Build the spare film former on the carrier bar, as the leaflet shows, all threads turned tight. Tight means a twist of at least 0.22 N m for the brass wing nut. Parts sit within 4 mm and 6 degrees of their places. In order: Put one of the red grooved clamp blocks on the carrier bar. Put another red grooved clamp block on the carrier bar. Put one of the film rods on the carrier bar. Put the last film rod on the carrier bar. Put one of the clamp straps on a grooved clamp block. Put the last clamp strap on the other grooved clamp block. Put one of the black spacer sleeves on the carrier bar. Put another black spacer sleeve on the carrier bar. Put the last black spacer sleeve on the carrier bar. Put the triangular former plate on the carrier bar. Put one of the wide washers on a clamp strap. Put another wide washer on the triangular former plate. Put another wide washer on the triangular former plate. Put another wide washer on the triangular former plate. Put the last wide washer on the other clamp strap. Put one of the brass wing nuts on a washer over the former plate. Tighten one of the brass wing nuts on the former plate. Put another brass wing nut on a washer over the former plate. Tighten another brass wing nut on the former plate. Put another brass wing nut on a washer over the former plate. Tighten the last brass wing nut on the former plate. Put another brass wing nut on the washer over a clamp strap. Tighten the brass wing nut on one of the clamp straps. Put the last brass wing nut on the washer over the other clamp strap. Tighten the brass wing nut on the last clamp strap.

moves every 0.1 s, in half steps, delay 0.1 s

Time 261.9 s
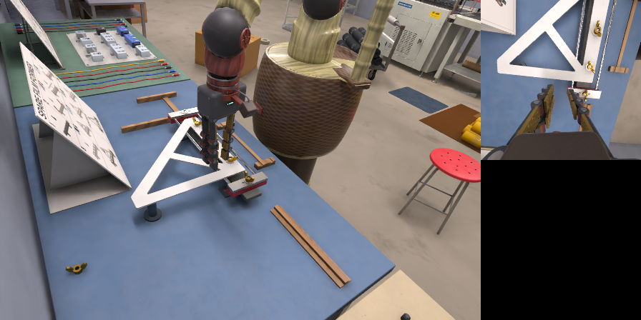C539 R496612388501600501571498571031e535472454

R377494469499432503500
R377496469499434503500
R378500466496436501500
R380504465496438501500
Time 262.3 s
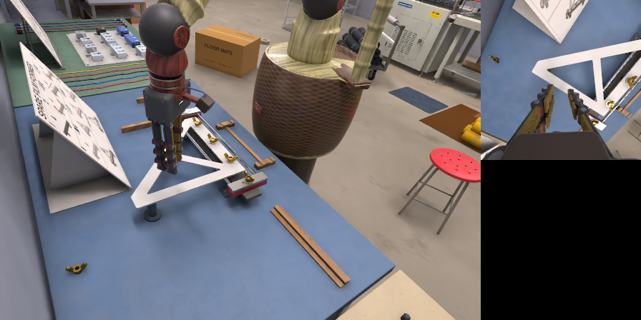C539 R470612381501600502531498595031e522482449

R392508470499450503500
R411512476499468503500
R440516485499484503500
R466516493
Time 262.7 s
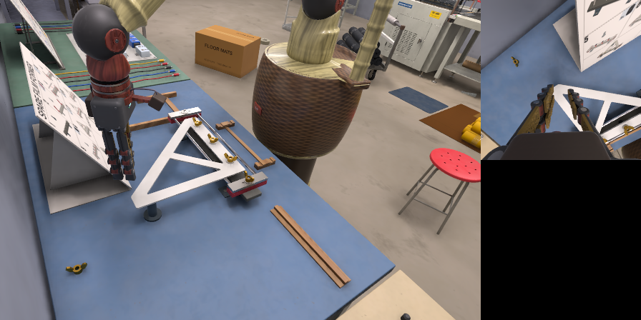C539 R448614375501600501497499600031e510495444

R487512498499498503500
hold
hold
hold
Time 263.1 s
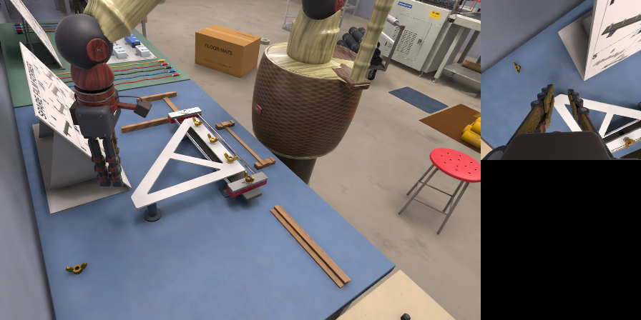C539 R443617373500600501494499600031e507500443

hold
B500502500
B502511500
B504525500
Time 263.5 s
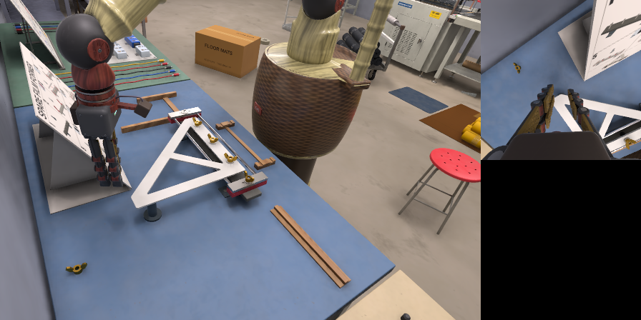C539 R443617373500600501494499600031e507500443

B507541500
B508551501
B509555501
B508553501
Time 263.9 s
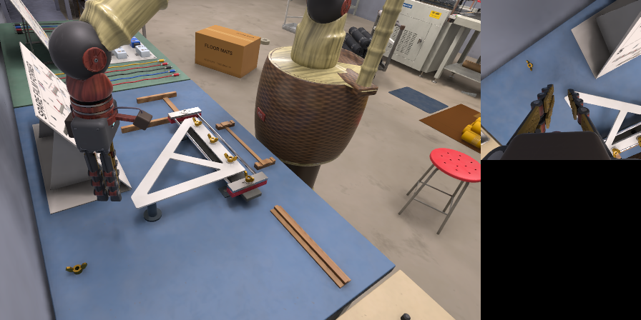C539 R446617359500600500494500600031e511501429

B507545501
B505531501
B503515500
hold
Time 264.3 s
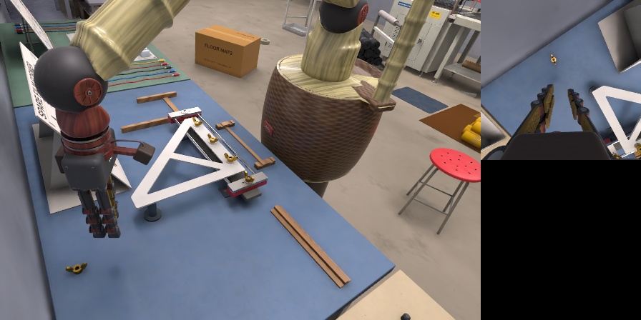C539 R452618340499600501493499600031e515500412

hold
hold
hold
R489514493500496500500
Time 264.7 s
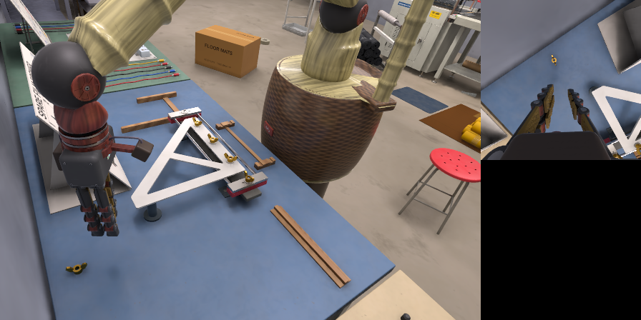C539 R451617341500600500494500600031e515500410

R472530493500490500500
R448558491500476500500
R433578483498464501500
R432584481498460501500
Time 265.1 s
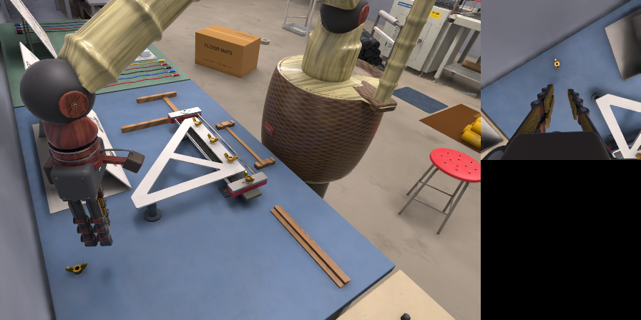C539 R446623339500600501486499599031e511509408

R443574482498466501500
R464552489498478501500
R482532496497490503500
R494512502497496503500
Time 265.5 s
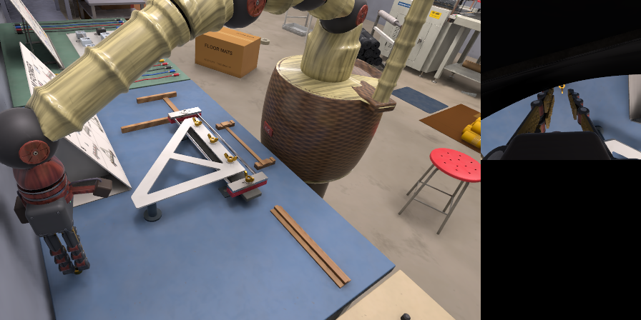C539 R434639335501600501464499593031e504532405

R501500504
hold
hold
hold
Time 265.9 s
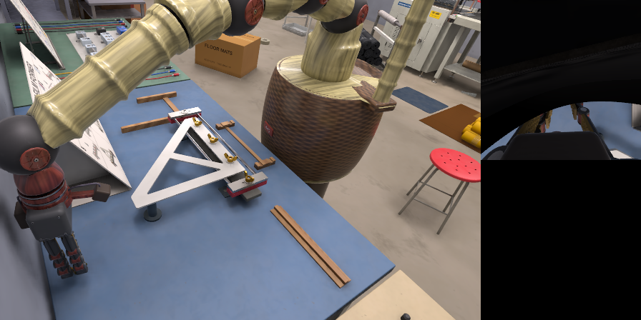C539 R433641335500600500462500593031e503534405

R502506506500502500500
R501518508500504500500
R501526508498506501500
R500526506498504501500
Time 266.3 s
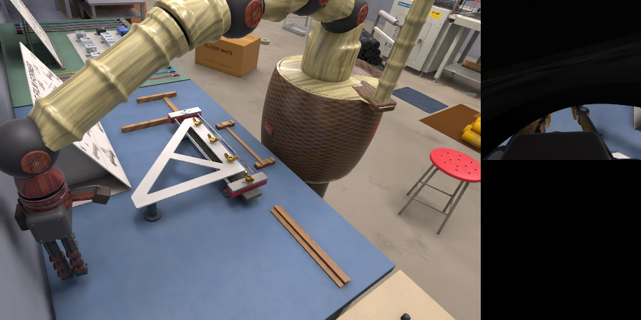C539 R432643335500600500464500593031e503536405

R501516504
R504512505500500500477
hold
hold
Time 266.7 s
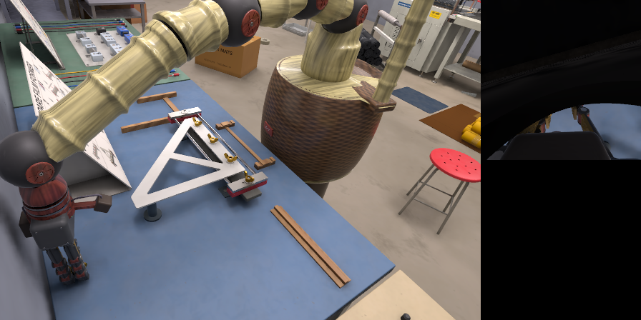C539 R432648335500600500465500594031e503540405

hold
hold
hold
hold
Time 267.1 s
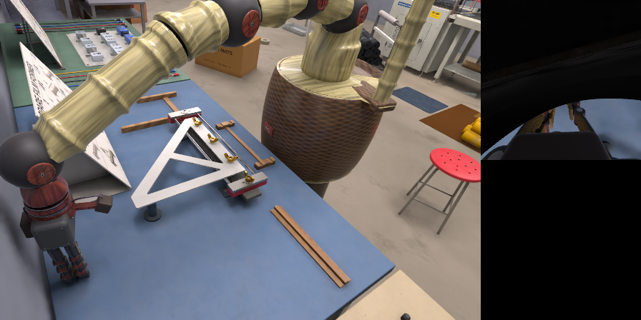C539 R432648335500600500465500594017e503540405

hold
hold
hold
R503494503
R504476505
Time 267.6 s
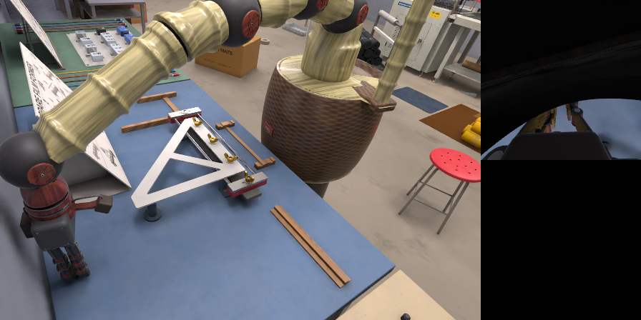C539 R432648335500600500465500594014e503540405

R503454508500498500500
R504418518498492501500
R510398535500486500500
R516396558500476500500
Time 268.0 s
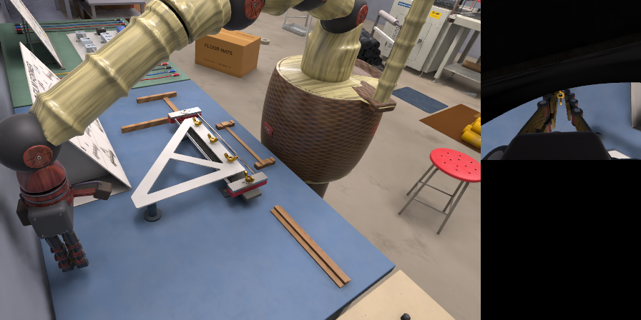C539 R433639337499600499462500592014e503532406

R521416579502468499500
R524442600501458497500
R527462614501448497500
R531480627501442497500
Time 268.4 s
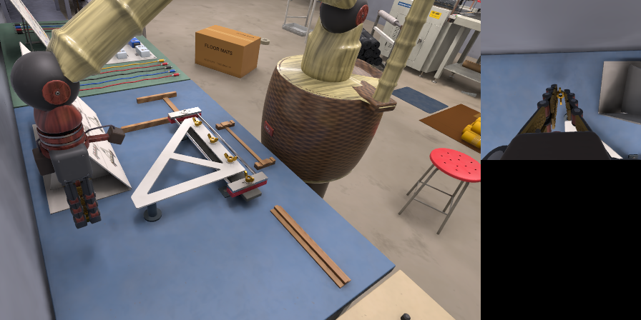C539 R437623353499600499441500581014e507506415

R534490630502440499500
R535492632502440499500
R535494632502438499500
R533496632502438499500
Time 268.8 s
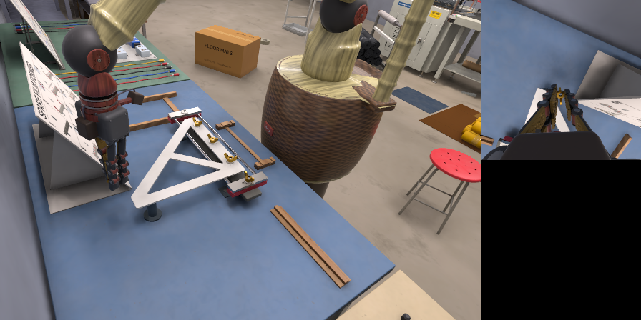C539 R443622378499600498413500550014e510490428

R533498631502438499500
R533498631502438499500
R533496631502440499500
R533496631502440499500
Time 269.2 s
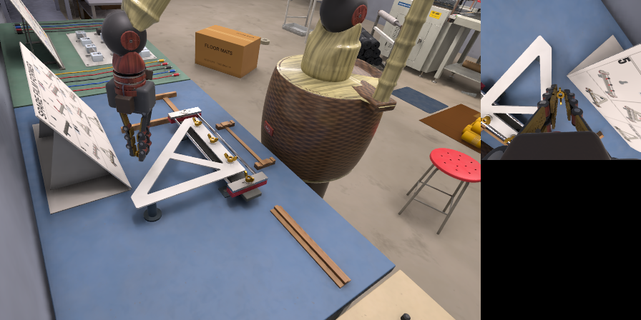C539 R450622404499600498400500509014e514479442

R533496631502440499500
R533496631502438499500
R533496631502438499500
R533496631502440499500
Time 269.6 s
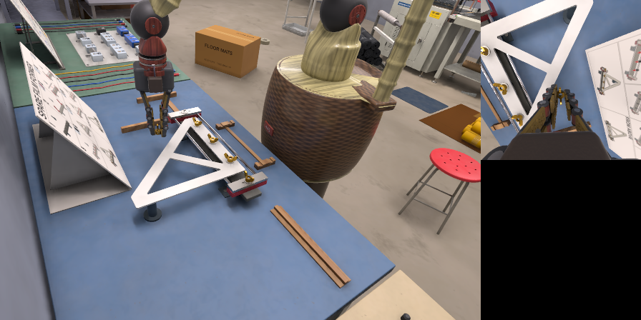C539 R457622430500600498406499467014e517472455

R533498631502442499500
R532500629502448499500
R532502629503458501500
R530506617503470501500
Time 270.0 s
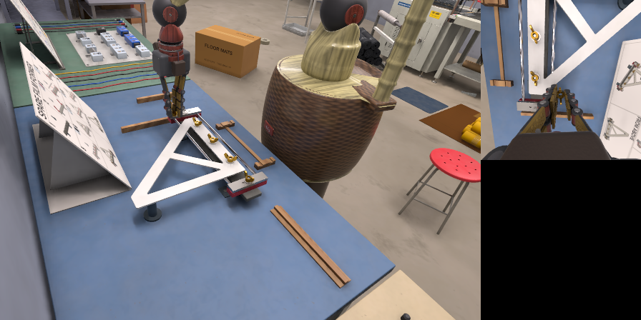C539 R463622456500600498425499434014e521467468

R526512599502482499500
R518518570502490499500
R510520541
R504514518
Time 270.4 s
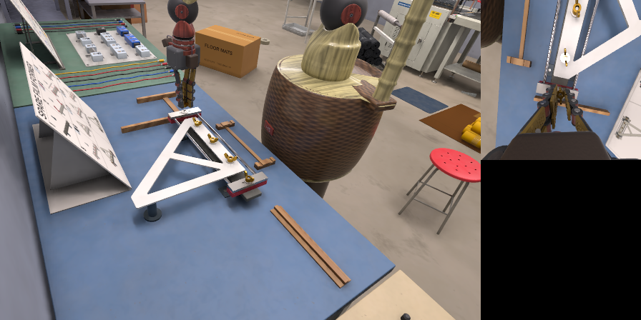C539 R468625473500600498434499425014e522466478

R502506506
hold
hold
R503496501
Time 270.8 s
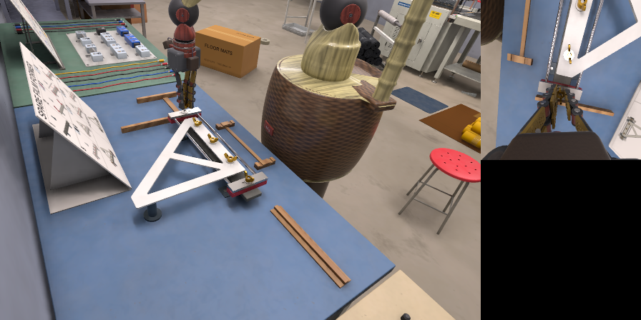C539 R468627475500600499434500425014e520468479

hold
hold
R504498499
hold
hold
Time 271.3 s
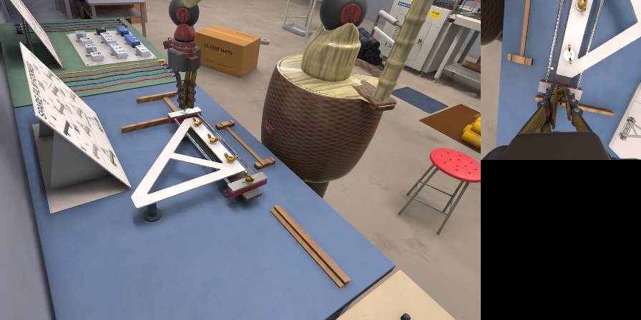C539 R468627475500600499433500425014e520468479

hold
R499502503
R498508505501500502500
R499510504
R501508504501508502500
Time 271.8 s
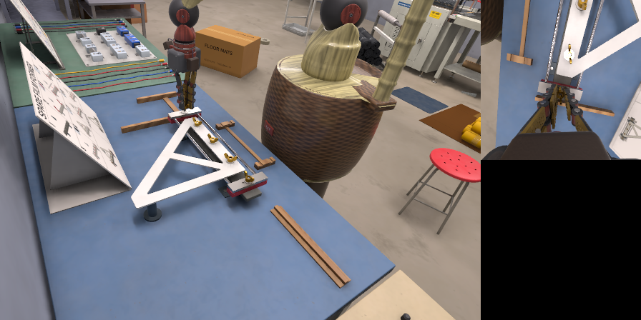C539 R468628475500600500434499425014e520468479

R501502502501546502500
R501500502502590499500
R501498502502616499500
R501498502500620500500
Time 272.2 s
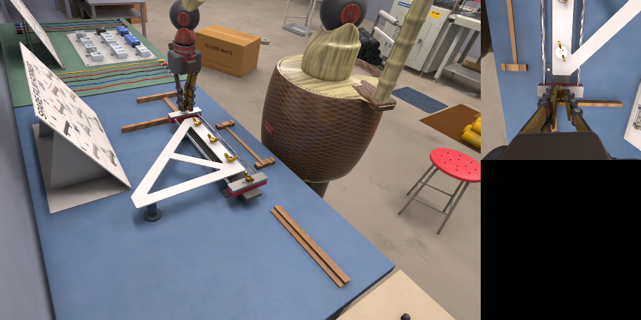C539 R468630475499600500414499448014e519469479

R503496501501620502500
R503496503500620500500
R503496503500620500500
R503496503500622500500
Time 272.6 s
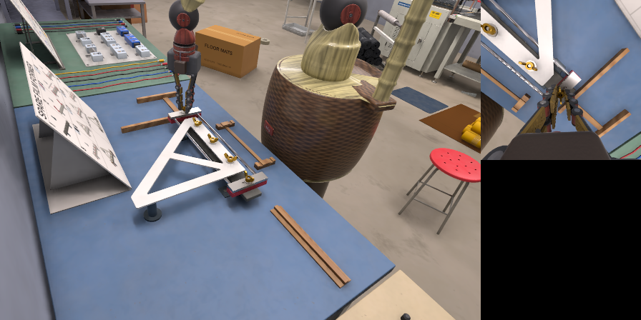C539 R468630475499600501404499529014e519469479

R503496503502622499500
R503496503502614499500
R503494501500574500500
R503490501500530500500
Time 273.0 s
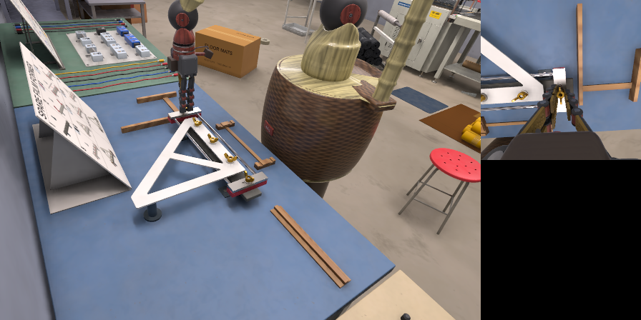C539 R468630476500600501456499590014e519469479

hold
hold
R503496501500500500500
hold
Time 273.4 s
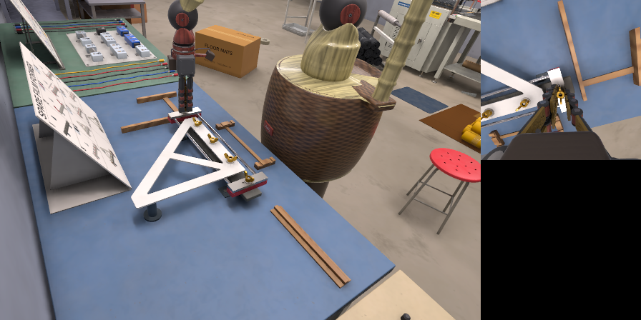C539 R468630476500600501469500595014e519469479

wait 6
R503498501500500500512
hold
hold
hold
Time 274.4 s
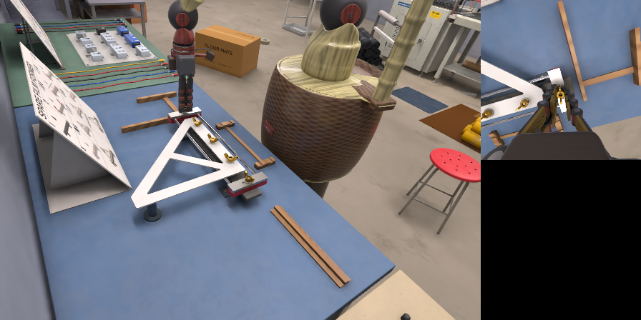C539 R468630476500600501469499595014e518469479

hold
R500496500
hold
R502488499
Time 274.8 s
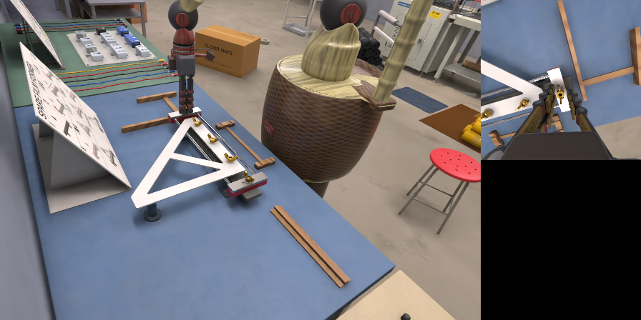C539 R468630476500600501469500595026e518470479

R504476501499500503500
R504468499
R504468499498500501473
R502478489
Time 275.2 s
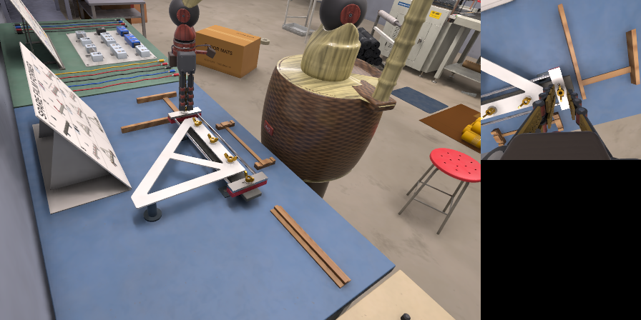C539 R468627476499600500469500595026e521467479

R502488476
R504500463
R503508459
R484516478
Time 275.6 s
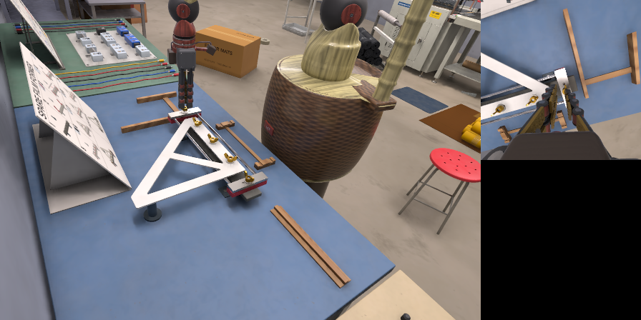C539 R468624471500600500469500595013e523466477

R448522509
R441518544
R461510571
R510500573
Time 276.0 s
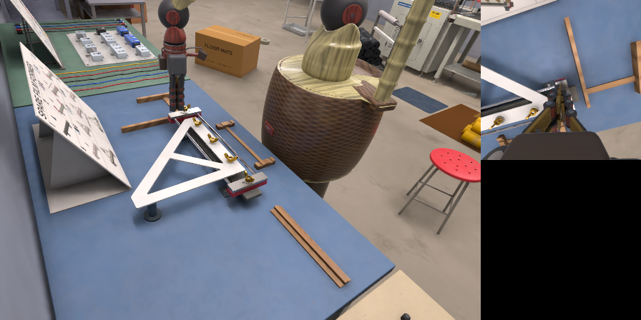C539 R461628471500600500469500595000e516471477

R554494559
R587494531
R594496508503500501500
R566498471
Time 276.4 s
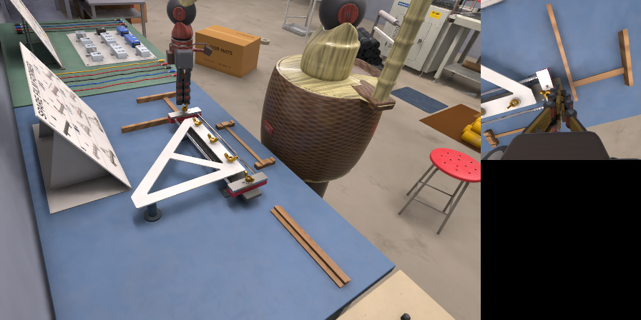C539 R468629483500600499469501595000e520468483

R532500438
R488500424
R453498432
R428496464
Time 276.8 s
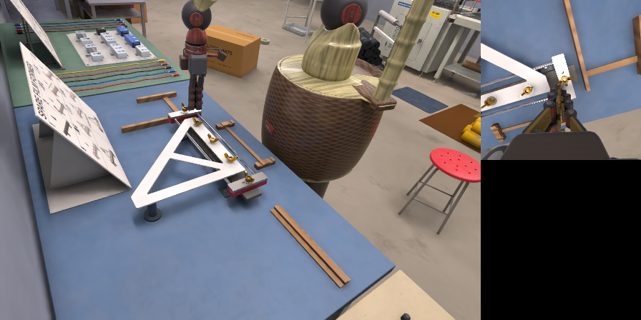C539 R475629474499600500469499595000e523467478

R418498501
R431496539
R463498570
R513496574
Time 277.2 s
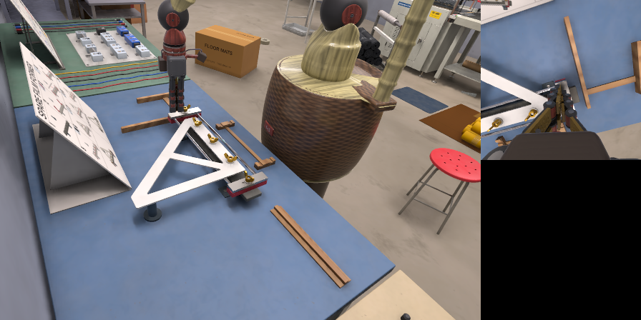C539 R460629471500600500469500595000e515471477

R554496559
R584496530
R593498506
R567496473
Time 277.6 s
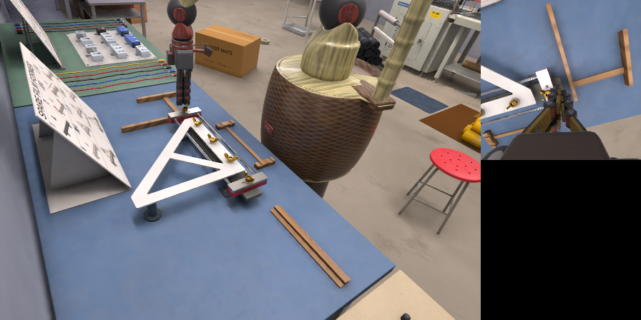C539 R468629483499600499469501595000e519469483

R534498440
R489500425
R453500432
R426498462
